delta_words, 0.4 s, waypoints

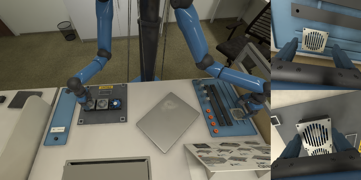R -368 781 437, 0 100 1, -4 -1 100, 79. L 607 776 355, 0 100 0, -4 0 100, 90. Base. Camera 1598, -5 83 56, 100 6 0

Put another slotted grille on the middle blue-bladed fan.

R down 12 near 1 close 10 L right 0 B500500500
